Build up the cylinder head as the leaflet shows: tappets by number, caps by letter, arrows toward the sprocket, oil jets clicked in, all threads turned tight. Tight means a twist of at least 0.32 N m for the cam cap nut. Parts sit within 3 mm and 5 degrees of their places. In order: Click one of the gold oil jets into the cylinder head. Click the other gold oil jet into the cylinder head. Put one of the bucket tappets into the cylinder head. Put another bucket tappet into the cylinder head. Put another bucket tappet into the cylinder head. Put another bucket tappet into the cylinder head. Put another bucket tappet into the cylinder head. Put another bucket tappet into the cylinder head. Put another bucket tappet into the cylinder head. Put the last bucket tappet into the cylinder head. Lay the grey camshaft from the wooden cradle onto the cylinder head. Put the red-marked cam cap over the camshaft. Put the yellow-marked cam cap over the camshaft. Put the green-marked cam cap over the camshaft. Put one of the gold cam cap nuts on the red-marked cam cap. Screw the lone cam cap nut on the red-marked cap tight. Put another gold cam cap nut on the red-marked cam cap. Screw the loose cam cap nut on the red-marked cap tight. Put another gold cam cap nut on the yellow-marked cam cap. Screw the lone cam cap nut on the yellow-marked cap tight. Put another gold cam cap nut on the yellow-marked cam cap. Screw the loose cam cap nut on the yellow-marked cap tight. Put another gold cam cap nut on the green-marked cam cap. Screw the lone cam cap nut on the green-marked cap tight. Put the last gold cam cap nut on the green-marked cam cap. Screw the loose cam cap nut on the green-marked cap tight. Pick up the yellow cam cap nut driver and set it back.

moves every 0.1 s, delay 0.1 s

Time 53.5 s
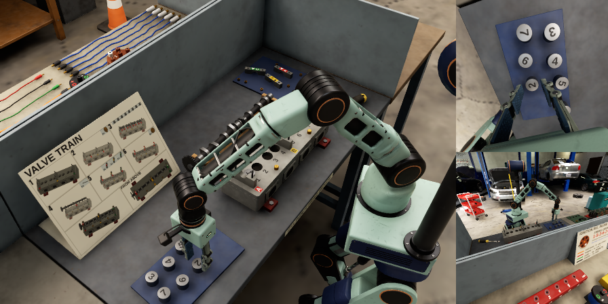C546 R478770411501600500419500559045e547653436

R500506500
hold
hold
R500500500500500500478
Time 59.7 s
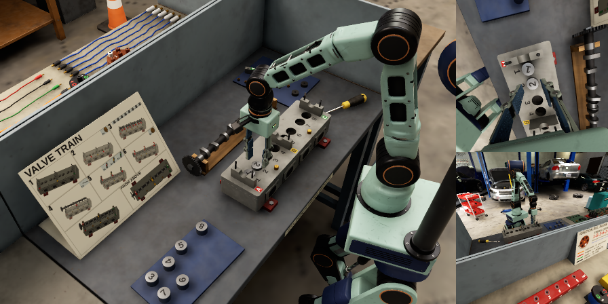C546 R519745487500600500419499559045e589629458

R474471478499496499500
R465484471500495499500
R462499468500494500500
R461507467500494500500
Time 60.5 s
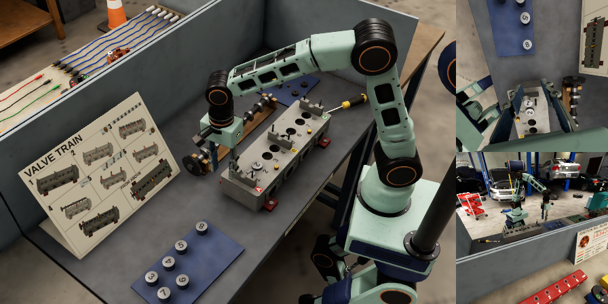C546 R491739461501600501411501546045e568636454

R464511465499494501500
R465512464500493501500
R466512463500493501500e471519492
R467512461499493501500e472521491
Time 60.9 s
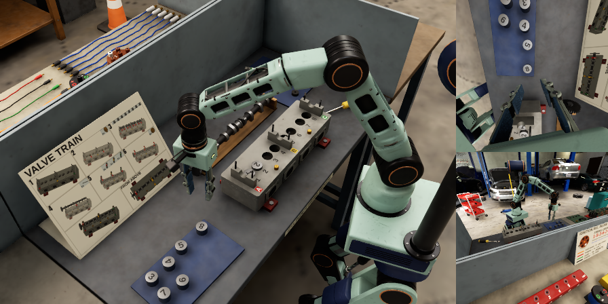C546 R475744444501600500407501537045e554645449

R469512461499493501500e473523487
R471513459500493501500e475525484
R472513459500493501500
R474514458500493501500
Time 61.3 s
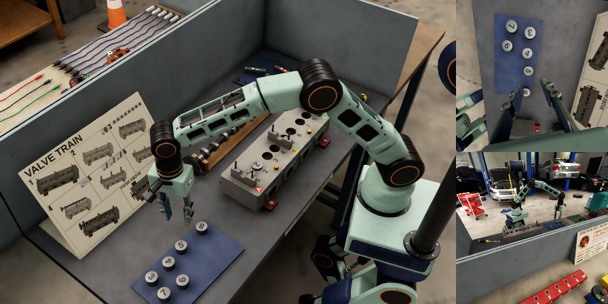C546 R462749426501600500404501527045e542657442

R475514457500492501500
R476514457499492501500
R477516460499493501500
R483521471500495501500
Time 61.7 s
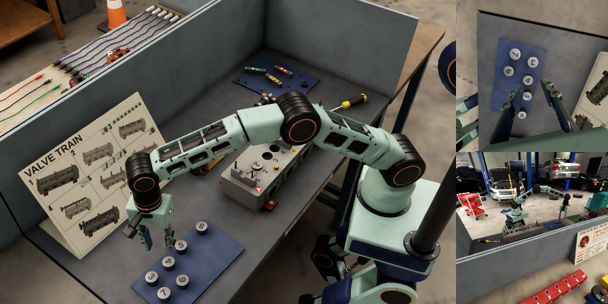C546 R452755407501600500401501515045e532673432

R490525482500497501500
R495520493499498501500
R498513499
hold
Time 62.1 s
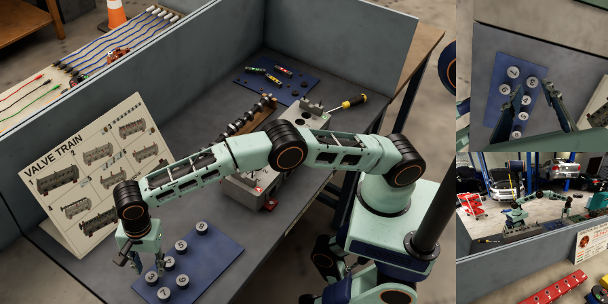C546 R448765400501600500401501511045e529681429

hold
hold
hold
R500501500
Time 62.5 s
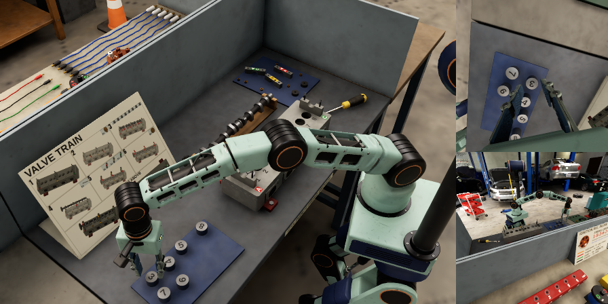C546 R448765400500600500401500511045e529681429

hold
hold
hold
R500507500
R500514500
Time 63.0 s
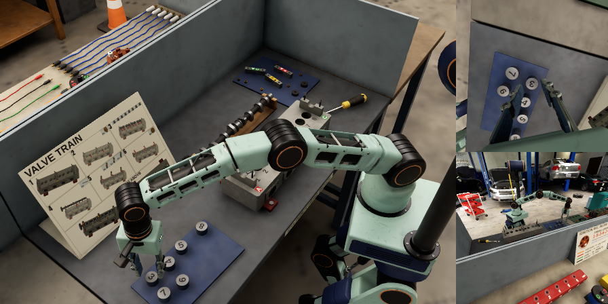C546 R448766400500600500401500511045e529681429

R500515499
R500510499
R501506500
hold
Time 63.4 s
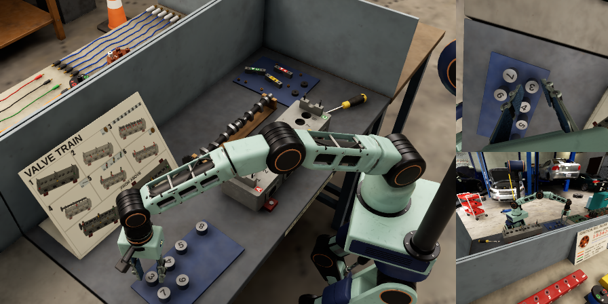C546 R448771400500600500401500511045e528682429

R500500500
R500500500500500500479
R500500500
hold
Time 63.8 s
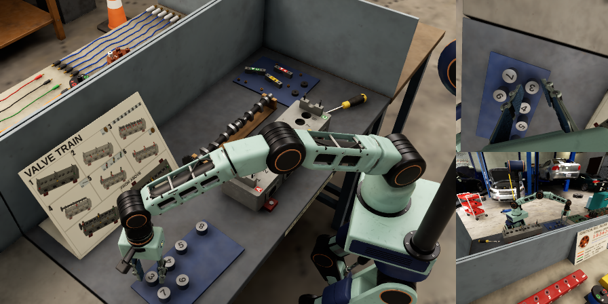C546 R448772400500600500401500511039e528682429

hold
hold
hold
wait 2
R500491500
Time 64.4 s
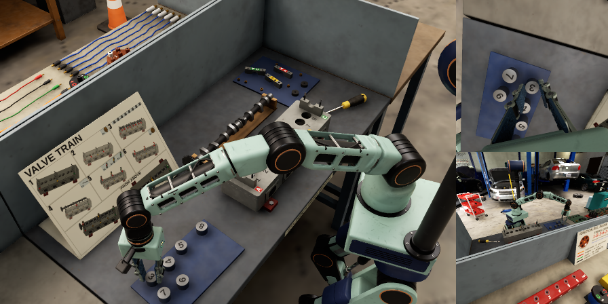C546 R448772400500600500401500511032e528682429

R501480502
R506468507500501500500
R512463514500503500500
R520466523500504500500
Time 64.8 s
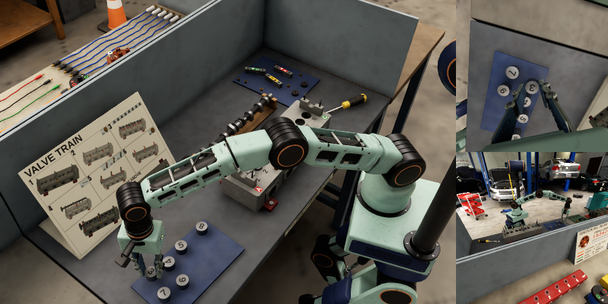C546 R451760403500600500401500513032e532673431

R527475531500505499500
R531481535500505499500
R532484536501505499500
R532485537501506499500
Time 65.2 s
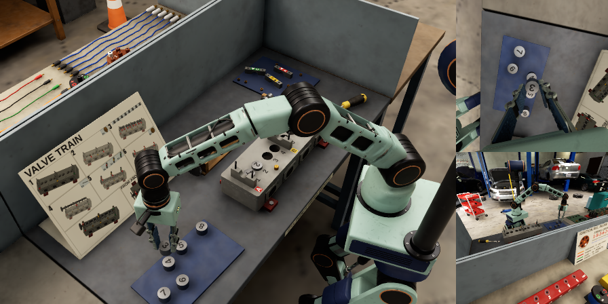C546 R462751416500600500402500519032e545654440

R531486536500506499500
R532486537500506499500e529474519
R532485537500506499500
R532485538501506499500
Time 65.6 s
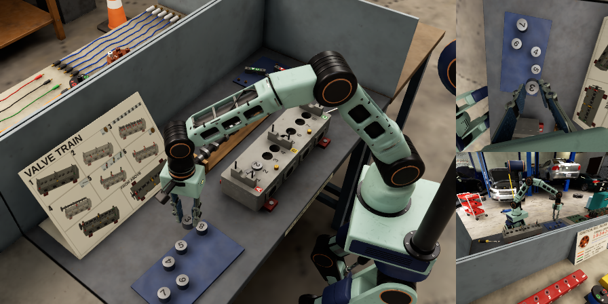C546 R475745433500600500404500528032e558642448

R532486537501505499500
R531486536500505499500
R531485537500506499500
R532485537500506499500
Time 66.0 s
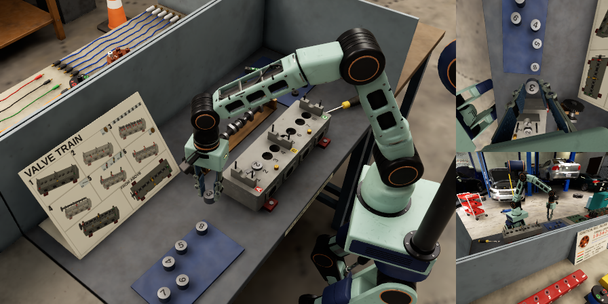C546 R489739450500600500407500536032e572634453

R532486536500506499500
R532486537501506499500
R532486538501505499500
R531486537500505499500
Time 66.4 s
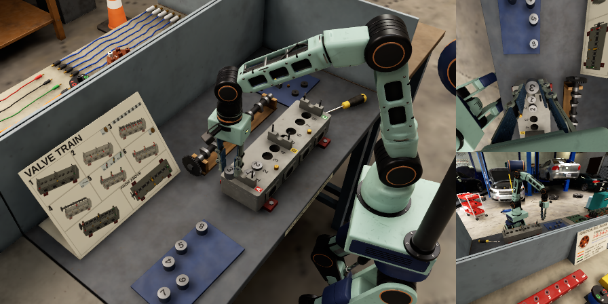C546 R503733467500600500411500545032e585630456

R531486536500506500500
R531487537501506500500
R532490537501506499500
R531501536500506499500
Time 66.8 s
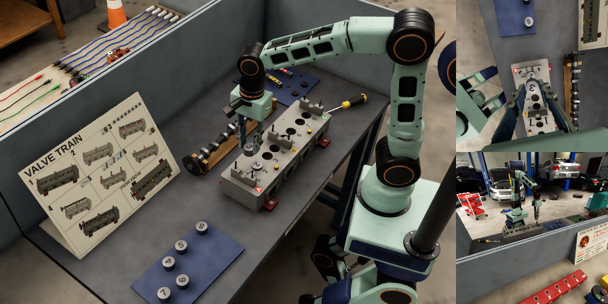C546 R516727484499600500415499552032e596628457

R530512535500505499500
R524526527500504499500
R516538519501503500500
R508539510
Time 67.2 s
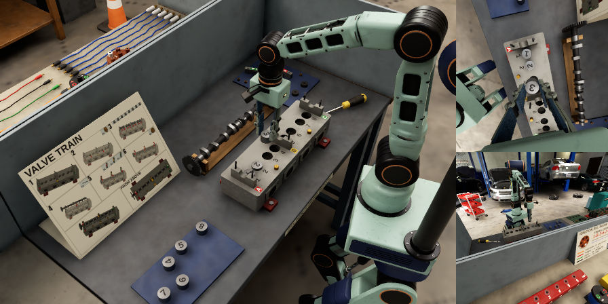C546 R528735497500600499419501558032e596628459

R504533504501501500500
R501522501
R500513500
R500506499
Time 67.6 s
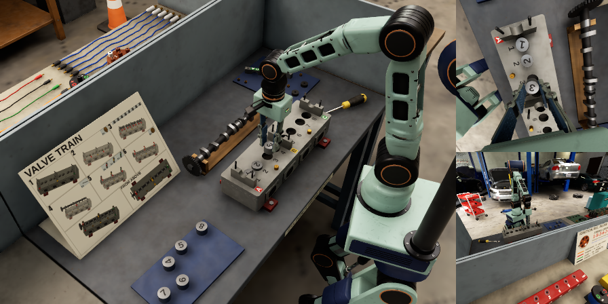C546 R529748499500600500420500559032e590629461

hold
hold
hold
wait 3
R499504500
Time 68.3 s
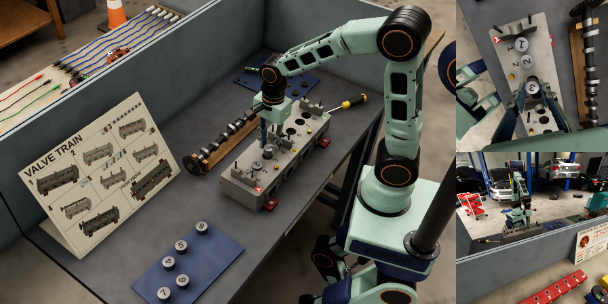C546 R529749499500600500420500559032e590629461

R497508500
R498509500
R499509500
R500508500
